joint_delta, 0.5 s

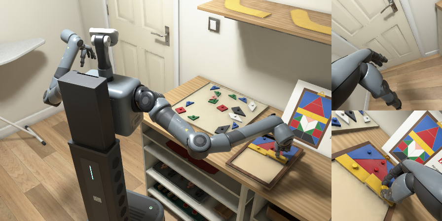R joints -38 62 52 76 91 -69 -37, 247 -778 56, 0 3 -100, 98 -17 0, 1, tips 17 34 123, 25 59 125, 6 44 71, -13 40 63. L joints 8 49 31 131 58 -108 16, 450 426 228, 0 0 -100, -100 0 0, 96, tips 17 13 122, 29 -106 123, 6 -107 125, -18 -107 121. Torso joints 575. Base. Camera -999 -796 1105, 74 36 -57, 42 -91 -3

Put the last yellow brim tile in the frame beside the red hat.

R544518492417541459466499t501503499i500496499m500500500r500500500
